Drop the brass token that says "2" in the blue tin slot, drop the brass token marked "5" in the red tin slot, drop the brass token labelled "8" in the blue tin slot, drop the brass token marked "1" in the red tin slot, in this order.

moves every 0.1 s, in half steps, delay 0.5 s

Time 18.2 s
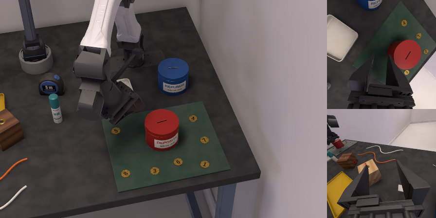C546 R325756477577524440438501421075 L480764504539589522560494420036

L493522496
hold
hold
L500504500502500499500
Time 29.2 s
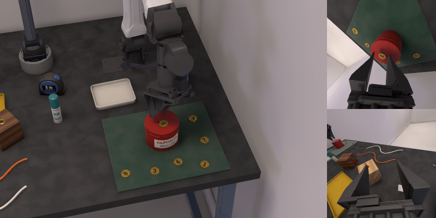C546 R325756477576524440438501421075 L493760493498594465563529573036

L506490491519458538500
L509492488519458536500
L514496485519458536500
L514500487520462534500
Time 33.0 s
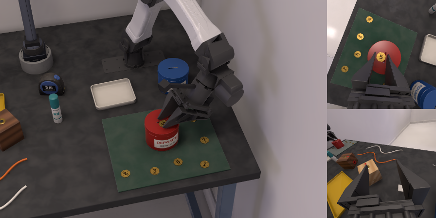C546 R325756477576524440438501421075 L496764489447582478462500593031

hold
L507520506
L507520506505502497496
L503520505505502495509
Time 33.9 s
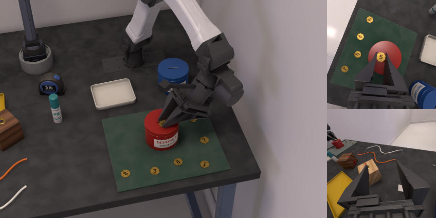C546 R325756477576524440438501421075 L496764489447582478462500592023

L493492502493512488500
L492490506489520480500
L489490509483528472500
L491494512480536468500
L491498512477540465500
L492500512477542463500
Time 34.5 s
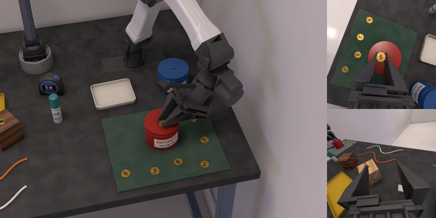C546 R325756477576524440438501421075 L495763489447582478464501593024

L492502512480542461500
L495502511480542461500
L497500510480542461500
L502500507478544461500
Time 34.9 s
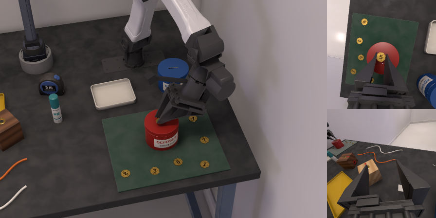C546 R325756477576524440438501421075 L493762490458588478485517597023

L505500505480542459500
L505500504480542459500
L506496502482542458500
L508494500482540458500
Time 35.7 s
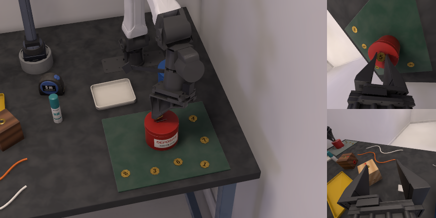C546 R325756477576524440438501421075 L493763494493594467554532578023

L510488494486530461500
L507492496490524468500
L505498497492518475500
L504502499494510484500
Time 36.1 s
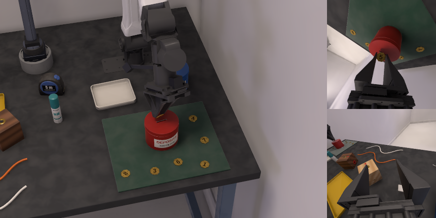C546 R325756477576524440438501421075 L495761493509589456581519556023

L502504499496506491500
hold
L500500500
hold
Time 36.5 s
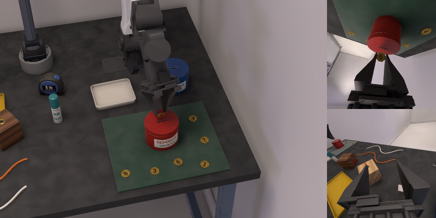C546 R325756477576524440438501421075 L496760492521582446592502538023

hold
hold
L500506500502500501500
L498514501504500501500
L498516501
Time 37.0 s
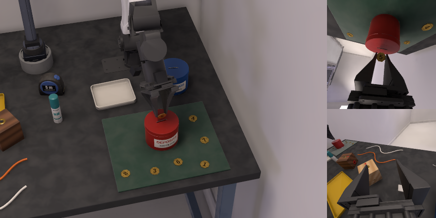C546 R325756477576524440438501421075 L497761492523580444594498535023

L500512500504500501500
hold
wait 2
L501500498
hold
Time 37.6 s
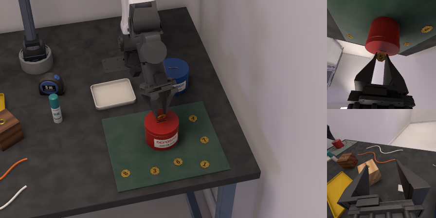C546 R325756477576524440438501421075 L496762492522581445594498535023

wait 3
L501502496
hold
L499502498
L499504498
L501508498502500501500
L500508500
hold
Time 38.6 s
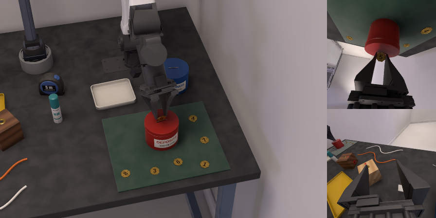C546 R325756477576524440438501421075 L497763492522581446594498535023

hold
hold
hold
L500504500502500501513
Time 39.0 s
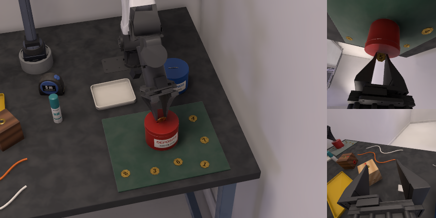C546 R325756477576524440438501421075 L496764492522582447594497535023

hold
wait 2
L499502502
L499496502
L499496502
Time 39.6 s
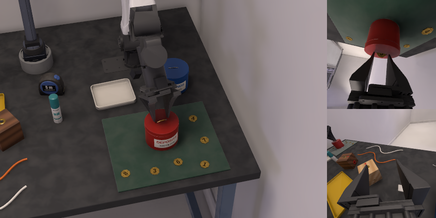C546 R325756477576524440438501421075 L497764492522582447594497535036

L500496500
hold
hold
hold
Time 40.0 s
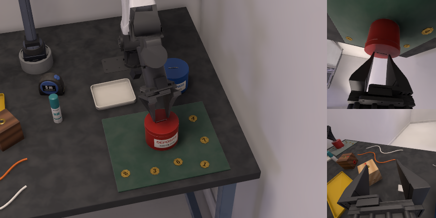C546 R325756477576524440438501421075 L497764492522582447594497535036

L497488495
L493480488498502499500
L485478463496506499500
L471484440494510498500
L458504420490514497500
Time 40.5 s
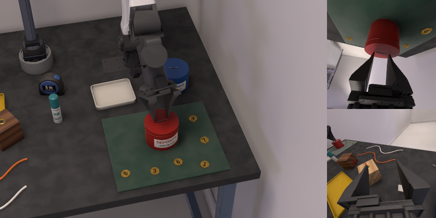C546 R325756477576524440438501421075 L497764492522582447594497535036

L447524413488516497500
L442542416488518497500
L438552423488516497500
L443558437490514497500
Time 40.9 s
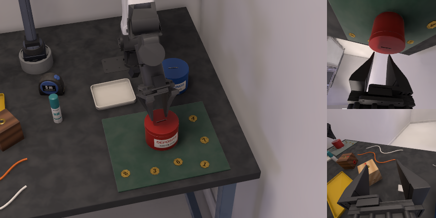C546 R325756477576524440438501421075 L494760487521581445595497532036

L447562450492512500500
L461558469496510501500
L472552480498506499500
L482538489498504499500
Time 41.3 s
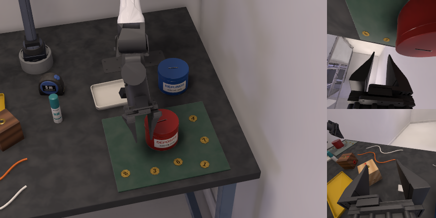C546 R325756477576524440438501421075 L484766471515576437598498521036

L490524497
L496512499
hold
hold
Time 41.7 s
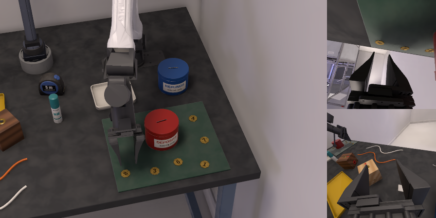C546 R325756477576524440438501421075 L475776462511573432599498514036

hold
hold
L497504497
L497506495500498500500
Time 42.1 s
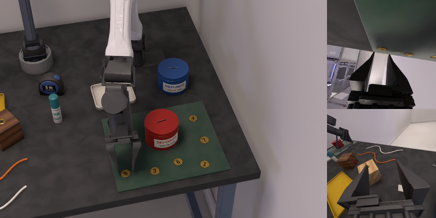C546 R325756477576524440438501421075 L473780461510572431599498512036

L498506493500496500500
L500506494
L499508496502498501500
L499510498
L501510498502500499500
L500510500502500499500
L501518511506500500500
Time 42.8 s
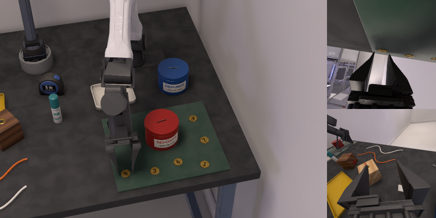C546 R325756477576524440438501421075 L473781461511572432599498514036

L499528518511500499497
L499528520513500499500
L503528519513500499497
hold
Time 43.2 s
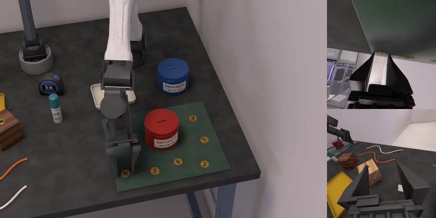C546 R325756477576524440438501421075 L473782460511573433599498514036

hold
hold
L501530521
hold
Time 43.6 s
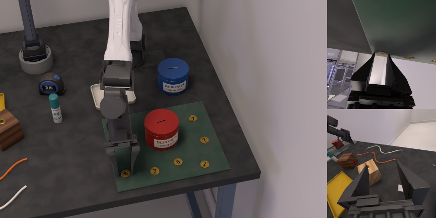C546 R325756477576524440438501421075 L473782460511573433599498514033

hold
L501530519512498501500
L501530519512498501497
L499528520510498501496
hold
L501530519512500501497
L501530521512500501500
L497530520510500501497
hold
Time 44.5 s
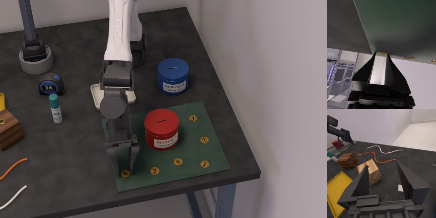C546 R325756477576524440438501421075 L473782460511574433599498515028

hold
L498530522512500501496
L498530522512500501509
hold
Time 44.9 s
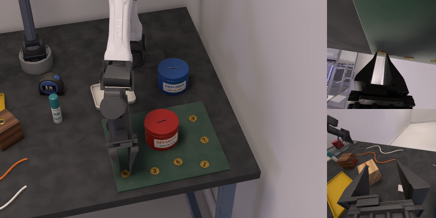C546 R325756477576524440438501421075 L473782460511574433599498515024

hold
hold
hold
L500498508506500500507
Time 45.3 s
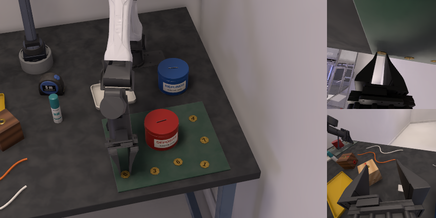C546 R325756477576524440438501421075 L473782460511573433599498515023

L503466497500500500500
L508436492501500498500
L514412494502500499500
L532394511507498496500
L550394537515496492500
L562414569524498490500
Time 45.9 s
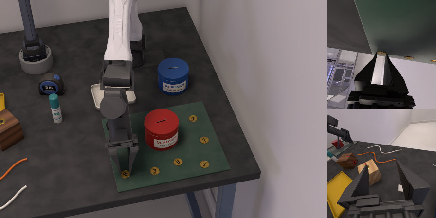C546 R325756477576524440438501421075 L473781460512574433599498515024

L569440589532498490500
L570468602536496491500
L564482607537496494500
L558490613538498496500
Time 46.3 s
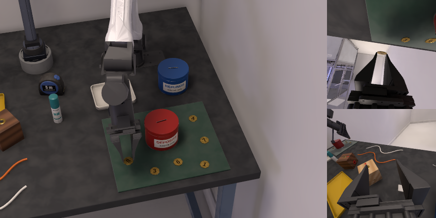C546 R325756477576524440438501421075 L478766462514577437599495516023

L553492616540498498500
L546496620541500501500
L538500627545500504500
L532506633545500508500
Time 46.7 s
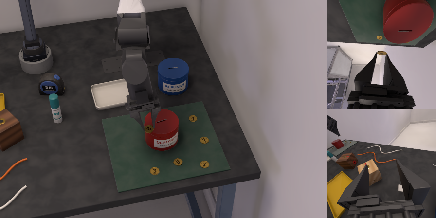C546 R325756477576524440438501421075 L491756479520588456598485516023

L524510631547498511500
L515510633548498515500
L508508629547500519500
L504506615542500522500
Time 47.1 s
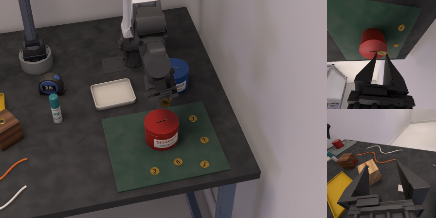C546 R325756477576524440438501421075 L501756503521596483597481512023

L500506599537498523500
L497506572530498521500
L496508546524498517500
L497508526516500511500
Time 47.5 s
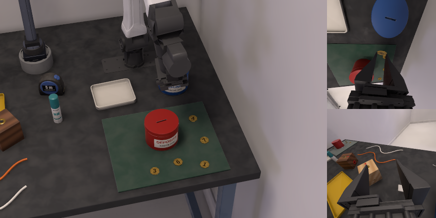C546 R325756477576524440438501421075 L505758529512598516599487508023

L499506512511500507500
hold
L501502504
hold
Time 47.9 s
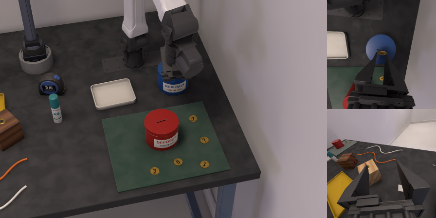C546 R325756477576524440438501421075 L505759546498592538600500507023

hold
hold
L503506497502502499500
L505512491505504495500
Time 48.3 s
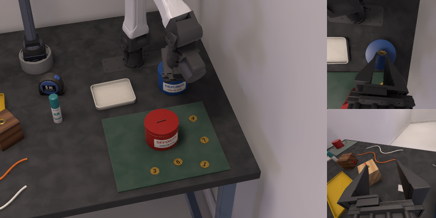C546 R325756477576524440438501421075 L505760548494590543600503508023

L504512493
L501508498504502499500
L502504501
hold
L500502500
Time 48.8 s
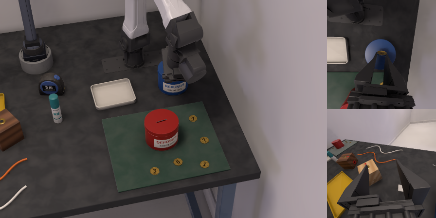C546 R325756477576524440438501421075 L505761547495590544600502507023

hold
hold
hold
hold
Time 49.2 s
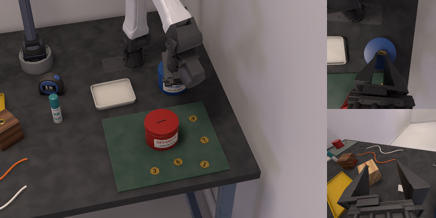C546 R325756477576524440438501421075 L505762547496589546600502506023

L500504500502500501500
hold
L500506500504500501500
L500508500504500501500
L498510499506502502500
L500508500506500502500
hold
L500504500
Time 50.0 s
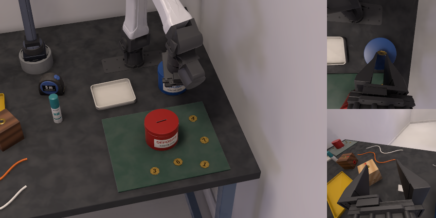C546 R325756477576524440438501421075 L505762547495588546600502506023

hold
L502504501500500500500
hold
L501504498
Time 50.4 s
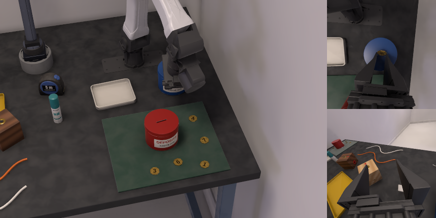C546 R325756477576524440438501421075 L505764547494587549600503506023

hold
hold
hold
hold
L501506496
L504506495
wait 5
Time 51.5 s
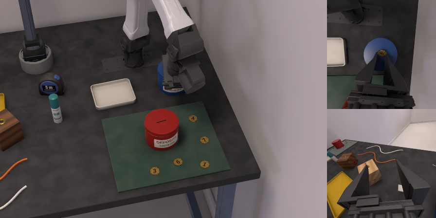C546 R325756477576524440438501421075 L505764547494587550600504506023

L503504490497500497500
L503504488495502496500
L503504488
L503502488
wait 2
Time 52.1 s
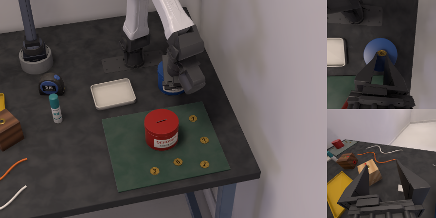C546 R325756477576524440438501421075 L505764547494586550600504506023

hold
hold
hold
L502504492496500499509
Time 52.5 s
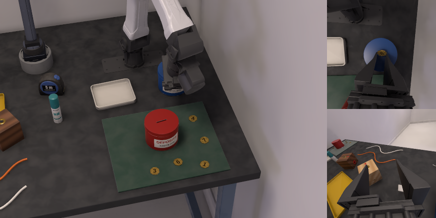C546 R325756477576524440438501421075 L505764546494587549600503506023

hold
L503500490495502496500
L503498490495502496509
L503498490
L503498490494500498500
L503498490495502496500
hold
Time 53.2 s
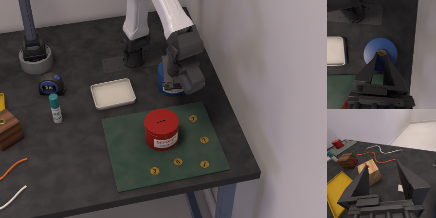C546 R325756477576524440438501421075 L505764546495587549600503506024

hold
L502500494496500499500
hold
hold
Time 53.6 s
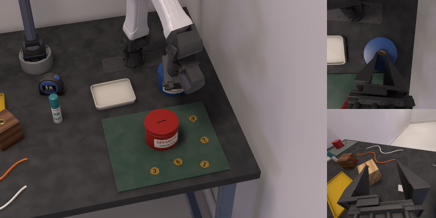C546 R325756477576524440438501421075 L505763545496588548600502505024

hold
L502502494498500499500
L502504494500500500500
L501506496
L501506496499500502500
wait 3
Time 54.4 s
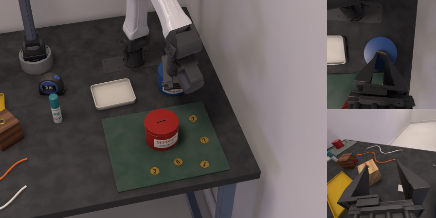C546 R325756477576524440438501421075 L505763545496588548600502504024

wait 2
L501500496498500499500
L499496498497498497500
L499494498496490499500
L500496500496482499500
L501498498498480499500
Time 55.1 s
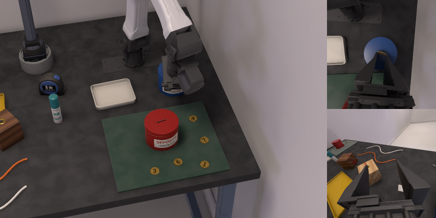C546 R325756477576524440438501421075 L505763545496587549600503504024

L500498500500480500500
hold
hold
hold
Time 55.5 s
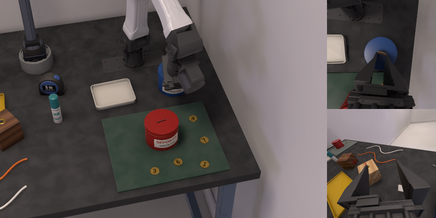C546 R325756477576524440438501421075 L505763545494588547600502508024

hold
hold
hold
hold
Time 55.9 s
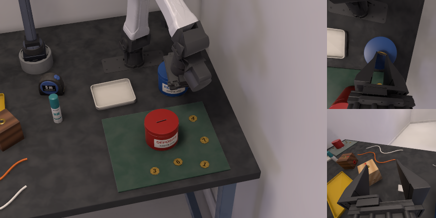C546 R325756477576524440438501421075 L505763545490588546598501518024

L498500501
L497500503504500501500
L497502503505500504500
L499504504
L498506501505500504500
L498506501505500504500
hold
L498502501
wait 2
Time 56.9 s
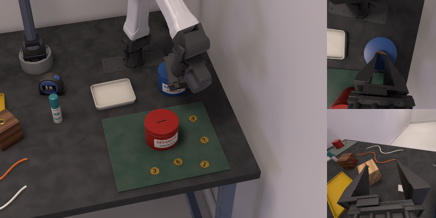C546 R325756477576524440438501421075 L505763545490587548598502518024

hold
L499502502502500501513
hold
hold
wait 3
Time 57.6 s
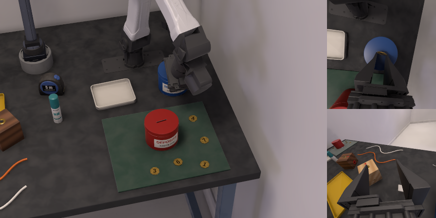C546 R325756477576524440438501421075 L505764545489586549598503518024

L500500500
L501496498
L501494498
hold
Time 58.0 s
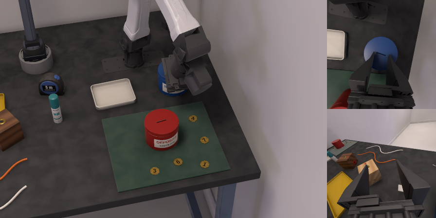C546 R325756477576524440438501421075 L505764545489586549598503518037

hold
hold
L507494489497504497500
L516488479491512494500
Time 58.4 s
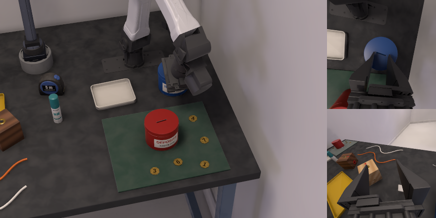C546 R325756477576524440438501421075 L505764545488586549598503518037

L530486460489526493500
L541486441489536493500
L551488419489546493500
L554492407493554494500
L553496396497558495500
